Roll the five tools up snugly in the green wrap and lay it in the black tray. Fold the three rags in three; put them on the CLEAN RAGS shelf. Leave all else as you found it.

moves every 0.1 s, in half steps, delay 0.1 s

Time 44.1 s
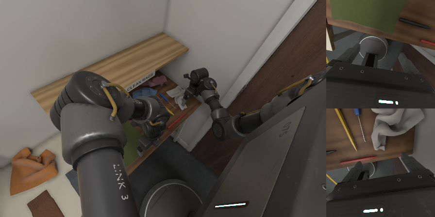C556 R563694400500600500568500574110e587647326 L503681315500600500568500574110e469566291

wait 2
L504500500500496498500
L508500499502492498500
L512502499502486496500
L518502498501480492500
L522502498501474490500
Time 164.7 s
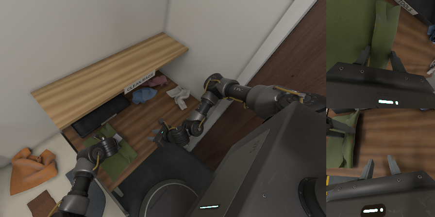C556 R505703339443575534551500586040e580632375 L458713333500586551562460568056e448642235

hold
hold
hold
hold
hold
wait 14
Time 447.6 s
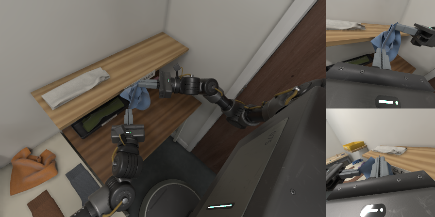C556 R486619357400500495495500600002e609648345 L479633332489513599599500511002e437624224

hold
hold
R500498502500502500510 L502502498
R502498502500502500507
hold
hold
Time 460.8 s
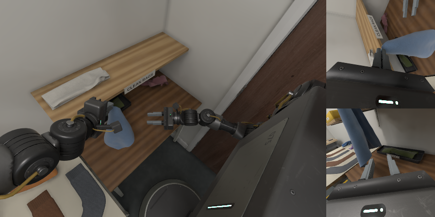C556 R498674348401517501501500600036e623654321 L464620329524552582481585451002e416557223

L502500498502524502500
L500498500502522504500
L500500500502522504500
L500498500500524504500
L502500500500524502500
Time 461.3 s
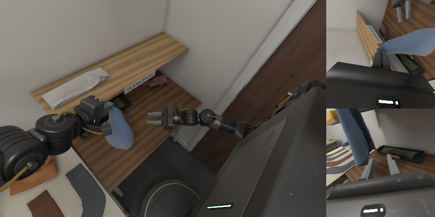C556 R498674348401517501501500600036e623655321 L464620329538552576469585457002e416557223

L502500500500522502500
L502500500502522504500
L500498498502524504500e503490512
L502498498500524504500
L502500500500522502500
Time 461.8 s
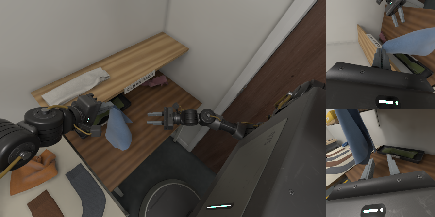C556 R498674348401517501501500600036e623655321 L464620328550552569460585465002e417556224

L502502500500520502500
L500500500500518502500
L500498500502512502500
L500500500502508502500
hold
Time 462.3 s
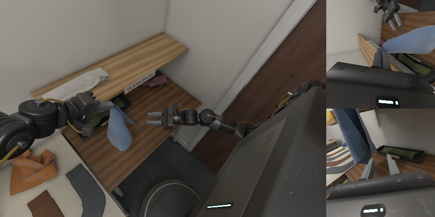C556 R498674349401517501501500600036e623654321 L465620329559553561454584472002e418555228

hold
hold
hold
hold
hold
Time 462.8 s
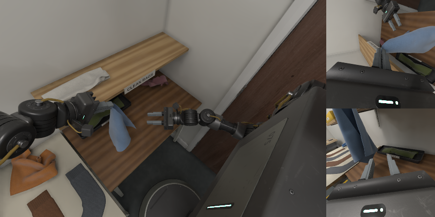C556 R498674348401517501501500600036e623654321 L465620329559553561453584472002e418555228

hold
hold
hold
hold
hold
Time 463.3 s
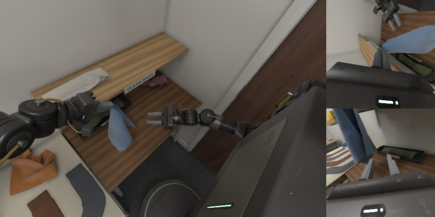C556 R498674348401517501501500600036e623654321 L465620329559553561453584472002e418555228

hold
hold
hold
hold
hold
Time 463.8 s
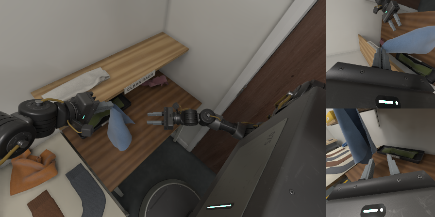C556 R498674348401517501501500600036e623654321 L465620329559553561453584472002e418555228

hold
hold
hold
hold
R491502493
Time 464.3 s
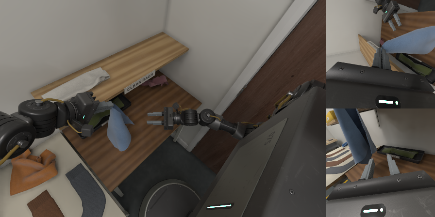C556 R498674348401517501501500600036e623654321 L465620329559553561453584472002e418555228

R482504486
R471506475
R465508469500500500497 L500498498
R465508469
R469508473
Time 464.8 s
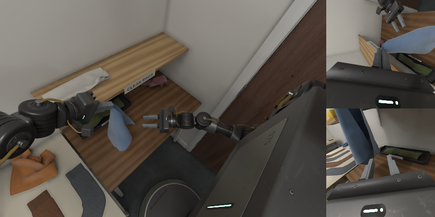C556 R492675344401517501501500600036e619656319 L465620328559553561453584472002e418555228

R478504480
R485502488
hold
R498502498
hold
